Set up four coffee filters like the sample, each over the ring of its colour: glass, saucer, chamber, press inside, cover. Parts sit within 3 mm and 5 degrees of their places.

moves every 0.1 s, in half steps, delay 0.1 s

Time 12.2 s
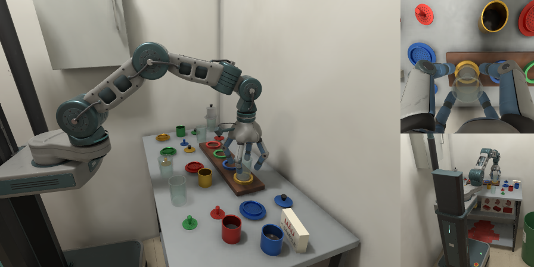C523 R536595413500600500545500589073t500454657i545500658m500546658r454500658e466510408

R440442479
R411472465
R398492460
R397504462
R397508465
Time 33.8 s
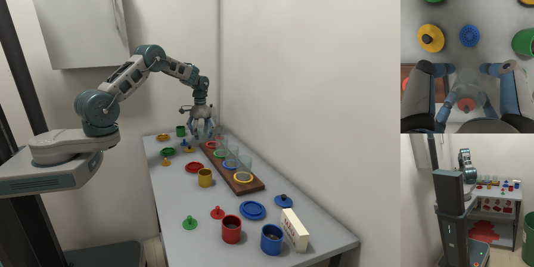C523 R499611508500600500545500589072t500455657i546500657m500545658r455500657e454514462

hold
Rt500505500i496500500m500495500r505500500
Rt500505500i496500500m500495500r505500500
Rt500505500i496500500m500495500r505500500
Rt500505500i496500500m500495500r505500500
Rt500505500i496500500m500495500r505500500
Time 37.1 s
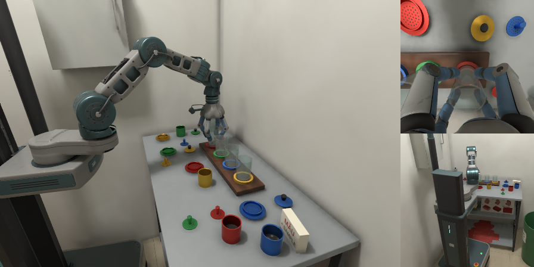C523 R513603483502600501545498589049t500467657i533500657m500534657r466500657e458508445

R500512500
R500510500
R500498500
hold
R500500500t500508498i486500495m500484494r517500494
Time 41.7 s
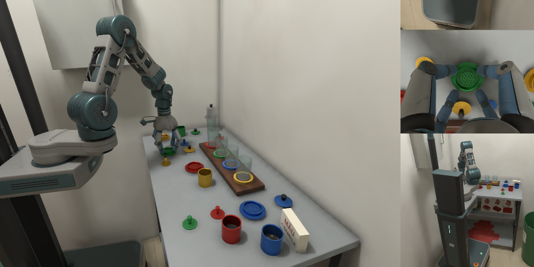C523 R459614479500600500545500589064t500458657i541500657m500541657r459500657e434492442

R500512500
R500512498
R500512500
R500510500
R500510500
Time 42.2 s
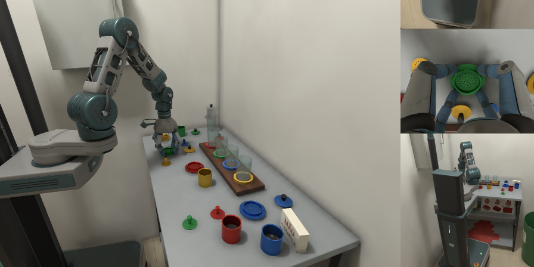C523 R459617479500600500545500589064t500458658i542500657m500542657r458500657e435493444

R500500500
hold
hold
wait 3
Rt500505500i496500500m500496500r504500500
hold
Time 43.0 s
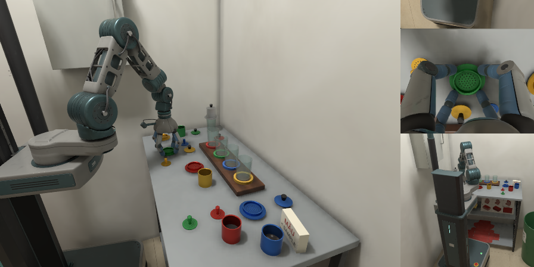C523 R459617479500600500545500589064t500459658i542500657m500541657r458500657e435493444

R500500500t500505500i496500500m500495500r505500500
Rt500505500i496500500m500496500r505500500
Rt500501500i496500500m500501500
Rt500502499i498500499m500498499r502500499
Rt500506498i492500498m500491498r508500498
Rt500510497i486500496m500485496r514500496
R500500500t500512497i484500495m500483495r517500495
R500498500t500512496
R502492500
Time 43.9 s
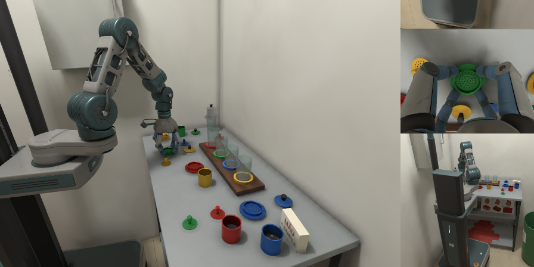C523 R459617479500600500545500589057t500463658i538500657m500539658r462500658e435493444

R504478500
R514462497
R537444487
R564434479
R586438473
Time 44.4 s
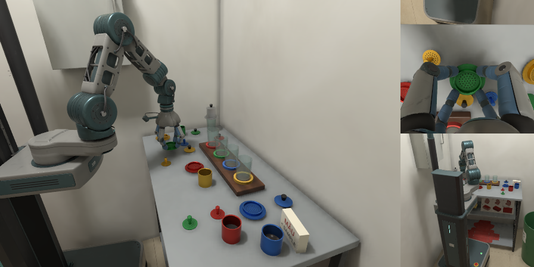C523 R467605477500600500545500589057t500463658i538500657m500539658r462500658e434490436

R596448470
R600452470
R598452470
R598452470
R598452468
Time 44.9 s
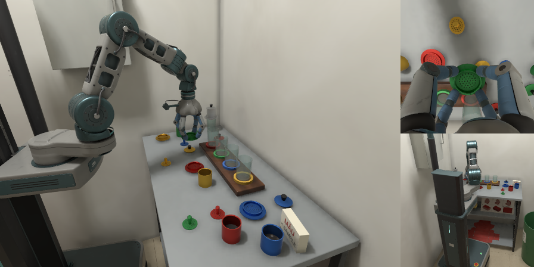C523 R492592469500600500545500589057t500463658i538500657m500539658r462500658e441492431

R600452468
R600458470
R600476470
R588496473
R557520483
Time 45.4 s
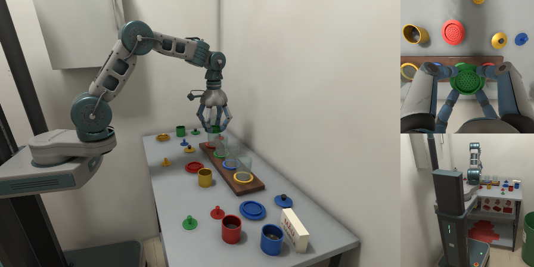C523 R518583461499600500545500589057t500463658i538500657m500539658r462500658e455499431

R526530494
R508520499
R502506502
hold
hold
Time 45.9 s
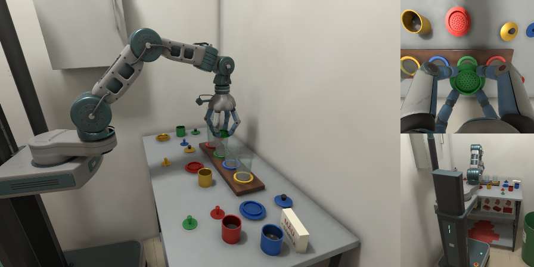C523 R521587460500600500545500589057t500463658i538500657m500539658r462500658e458502432

R498500500
R498504498
R498506498
R498510498
R500510498
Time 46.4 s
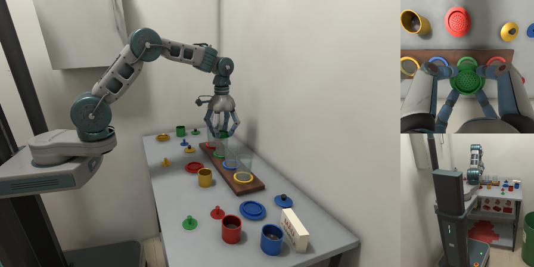C523 R521589460500600500545500589057t500463658i538500657m500539658r462500658e458502432

R500512500
R500512500
R500512500
R500508498
R500500500
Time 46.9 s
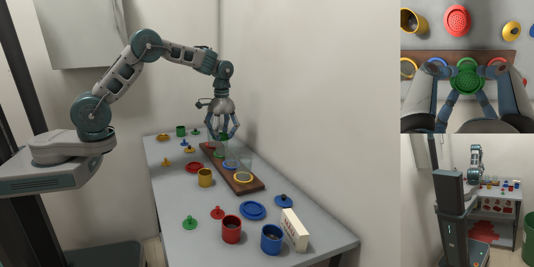C523 R521591460500600500545500589057t500463657i538500657m500539658r462500658e458503432

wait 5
Rt500511497r516500495
Rt500506498i490500497m500489497r510500497
Rt500498499i500500499m500499499r500500499
Rt500493500i506500500m500505500r494500500
Rt500492500i507500500m500506500r493500500
hold
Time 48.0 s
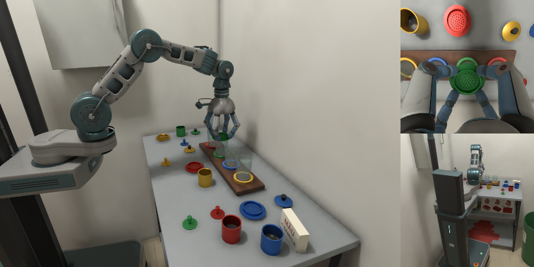C523 R521591460500600500545500589066t500457657i542500657m500542657r458500657e458503432

Rt500498500i503500500r497500500
Rm500501500
R500496498t500501500
R498478498
R489464493
R460464477
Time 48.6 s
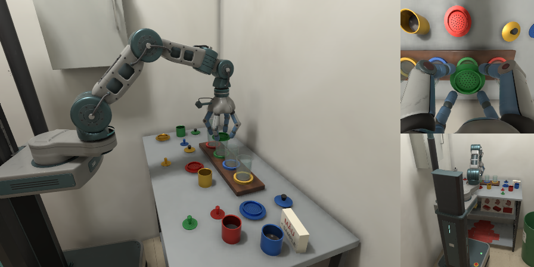C523 R520588459500600500545500589070t500455657i545500657m500544657r455500657e456501431

R428476458
R409494447
R407516446
R416546453
R430570460
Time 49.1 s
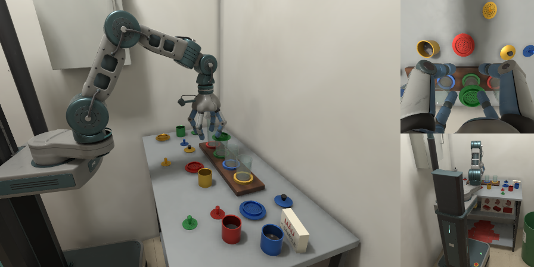C523 R501587448501600500545499589070t500456657i545500657m500544657r455500657e441490420

R451590472
R470594482
R485578491
R494552497
R498524500
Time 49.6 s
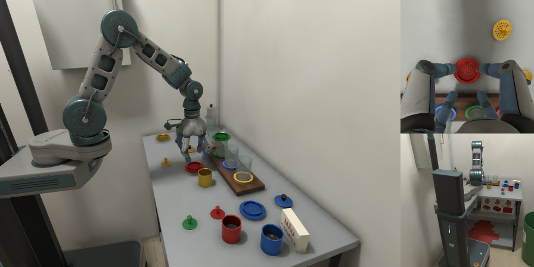C523 R491608442500600500545500589070t500456657i545500657m500544657r455500657e445493420

hold
R500500500
R500500500
Rt500501500i499500500m500499500r501500500
R500502500t500502500i497500500m500497500r504500500
R500508500t500505499i491500498m500491498r509500498
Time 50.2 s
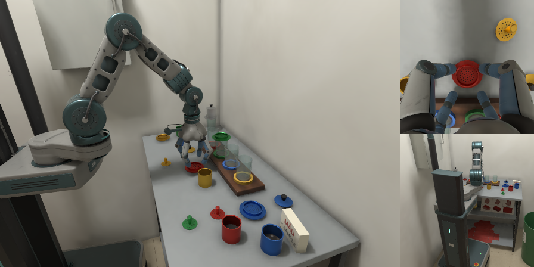C523 R491610442500600500545500589068t500456657i544500657m500544657r456500657e446493421

R500512500t500502499i497500499m500496499r503500499
R500512500t500506499i492500498m500492498r508500498
R500510500t500499501i503500501m500503501r497500501
R500510500t500498501
R500512500
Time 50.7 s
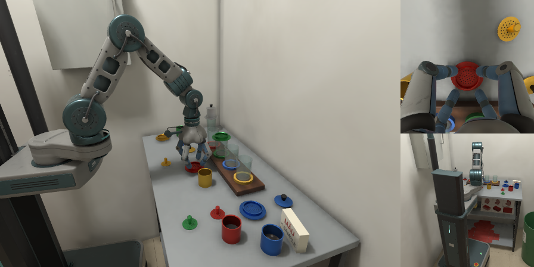C523 R491613442500600500545500589061t500459657i540500657m500539657r460500657e447495422

R500512500
R500512500
R500510500m500501500
R500512500
R500512500
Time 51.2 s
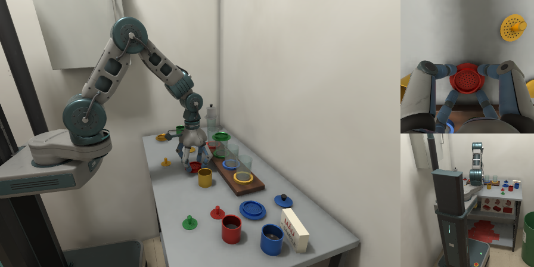C523 R491617442500600500545500589064t500458657i542500657m500542657r458500657e449496422

R500512500
R500500500
hold
hold
hold
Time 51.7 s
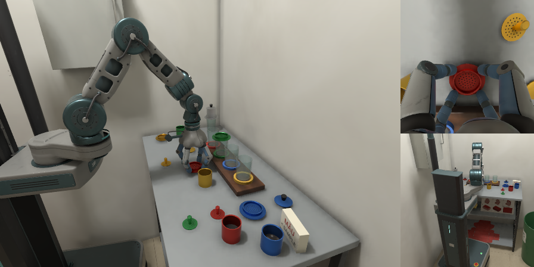C523 R491617442500600500545500589065t500458657i542500657m500542657r458500657e450496423

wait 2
Rt500504500i496500500m500496500r504500500
R500500500
Rt500505500i496500500m500496500r505500500
Rt500504500i496500500m500496500r504500500
Rt500501500i496500500m500496500r499500500
Ri499500500m500499500r501500500
Rt500505498i494500498m500494498r507500498
Rt500509497i488500496m500488496r514500496
R500500500t500511497i484500495m500484495r517500495
R500498500
R500494500
R500484500
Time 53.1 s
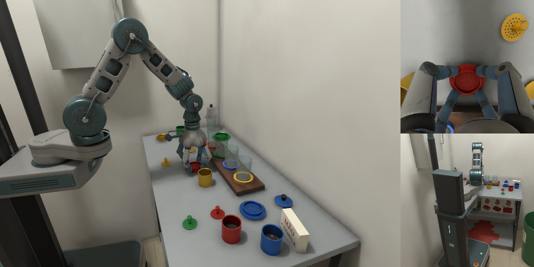C523 R491617442500600500545500589057t500462657i538500657m500538657r462500658e449496422

R500470500
R502444504
R505422512
R512410523
R519410535
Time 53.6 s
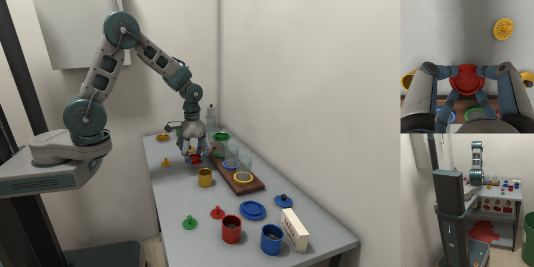C523 R492603444500600500545500589057t500462657i538500657m500538657r462500658e441490420

R528420548
R535432563
R543448577
R545464585
R548480588
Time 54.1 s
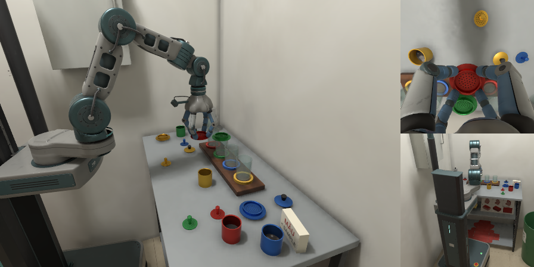C523 R502584462500600500545500589057t500462657i538500657m500538657r462500658e444491429

R550490588
R547502586
R543512577
R528522552
R514526525
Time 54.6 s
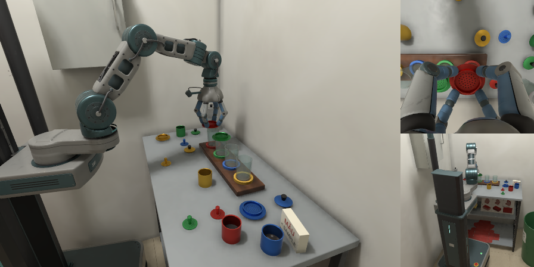C523 R512584481499600500545501589057t500462657i538500657m500538657r462500658e454502445

R505518508
hold
hold
hold
hold
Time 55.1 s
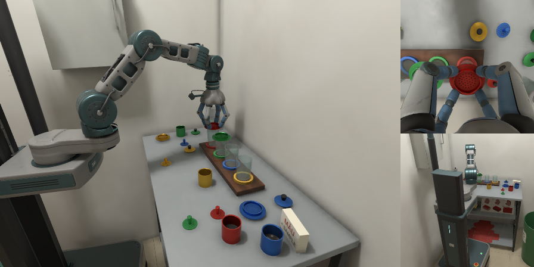C523 R513588483500600500545500589057t500462657i538500657m500538657r462500658e455503445

R500504500
R500508500
R500510500
R500510500
R500512500
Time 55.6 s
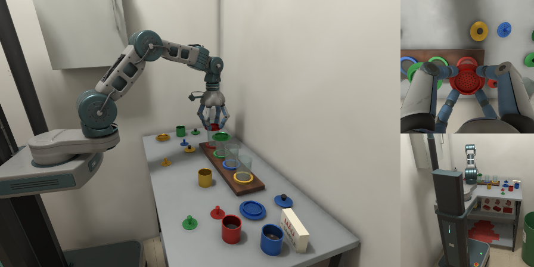C523 R513589483500600500545500589057t500462657i538500657m500538657r462500658e455503446

R500512500
R500510500
R500506498
R500500500
hold
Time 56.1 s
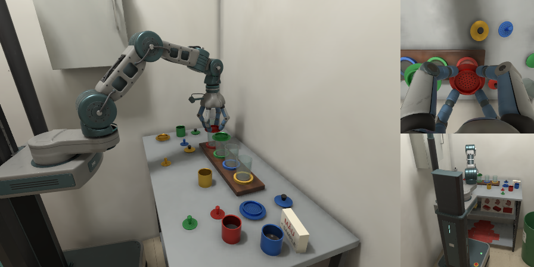C523 R513591483500600500545500589057t500462657i538500657m500538657r462500658e455504446

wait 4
Rt500510497i486500495m500485495r515500495
Rt500504499i493500498m500493498r507500498
Rt500496500i503500500m500502500r498500500
Rt500493500i507500500m500506500r494500500
Rt500493500i508500500m500507500r493500500
Ri505500500r493500500
Rt500499500m500502500r496500500
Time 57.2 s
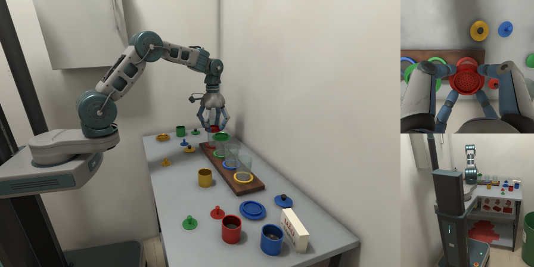C523 R513591483500600500545500589069t500456657i544500657m500543657r457500658e455504446

Rr499500500
R498492500r501500500
R496474500
R483460509
R456456526500500502500
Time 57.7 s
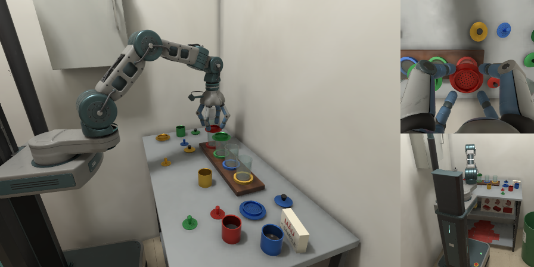C523 R512586484500600500545500589070t500455657i545500657m500545657r455500658e454502445

R429468542
R412492552502500504500
R406516554
R408530552500500504500
R408536554500500504500
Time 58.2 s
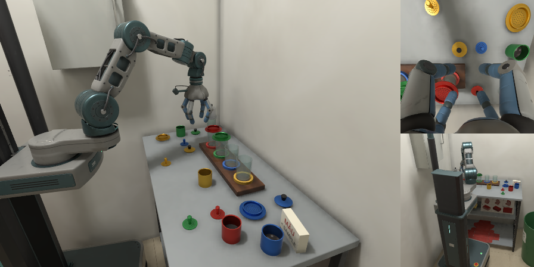C523 R490586496498600501545500589070t500455657i545500657m500545657r455500658e443495449

R408536554502500504500
R408536552502498504500
R410536552502498504500
R410538554502500504500
R408538554502500504500
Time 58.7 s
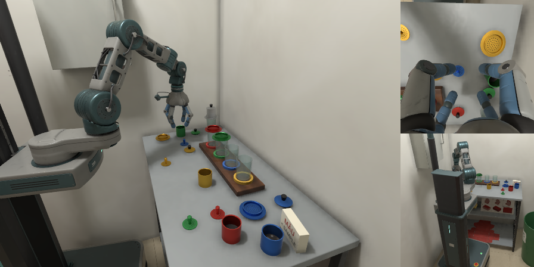C523 R466596510495600503545500589070t500455657i545500657m500545657r455500658e435494457

R410540550502500504500
R418546547502500504500
R435548538
R460546523
R483532509
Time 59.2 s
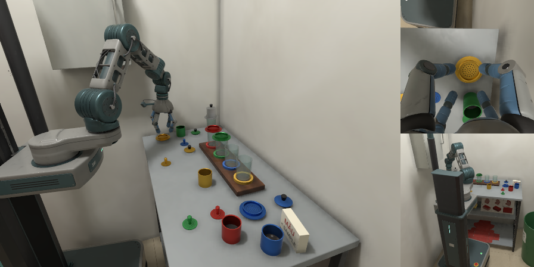C523 R447608521493600503545500589070t500455657i545500657m500545657r455500658e430497468

R494516502502500502500
hold
hold
hold
R502502500t500501500i498500500m500497500r503500500
R500506500t500505499i493500498m500492498r508500498
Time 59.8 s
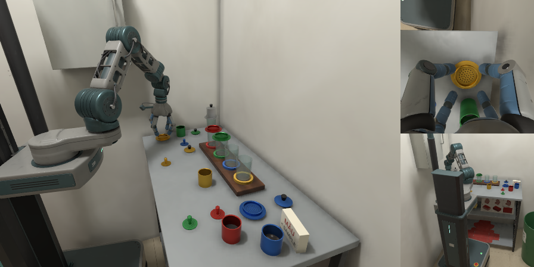C523 R446610522492600504545500589070t500455657i545500657m500545657r455500658e430498469

R500510500t500501500i498500500m500498500r502500500
R500512500t500505499i492500498m500493498r507500498
R500512500t500500501i501500501m500502501r498500501
R500510500
R500510498
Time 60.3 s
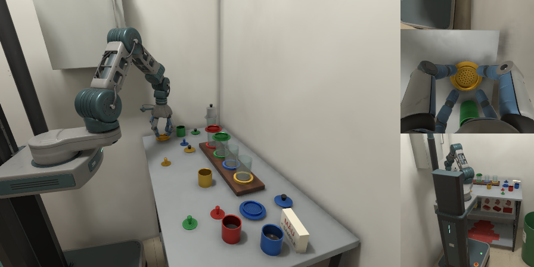C523 R446613522492600504545500589061t500459657i539500657m500539657r461500657e431499470

R500512498
R500512500
R500512500
R500512500
R500512498
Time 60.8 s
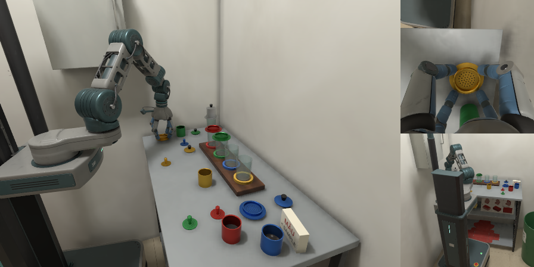C523 R446616522492600504545500589064t500458658i541500657m500541657r458500658e431500471

R500510500
R500500500
hold
hold
Rt500500499
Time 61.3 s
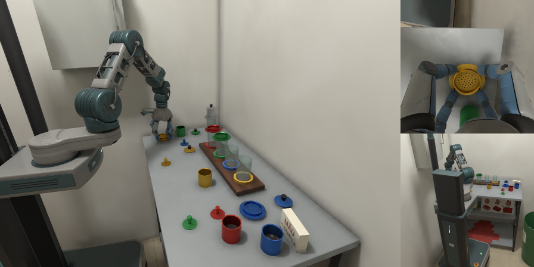C523 R446616521493600504545500589064t500458658i542500657m500542657r458500657e431500472

hold
hold
Rt500503500i497500500m500496500r503500500
Ri495500500m500495500r505500500
R500500500t500504501m500495500
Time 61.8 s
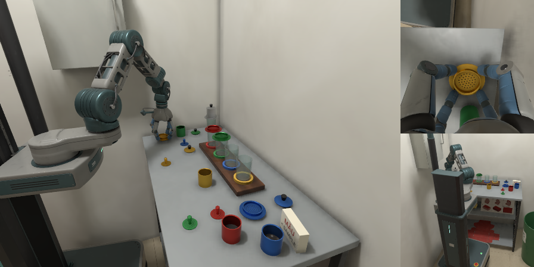C523 R446616521493600504545500589060t500460657i539500657m500539657r460500657e431500472

Rt500504500i495500500m500495500r505500500
Rt500504500i500500501m500499500r501500500
Rt500503499i496500499m500495499r504500499
Rt500507498i490500497m500489497r511500497
Rt500510496i484500494m500483494r516500494
Rt500511496i483500494r517500494
hold
R500500500
R500498500
R500496500
R502486498
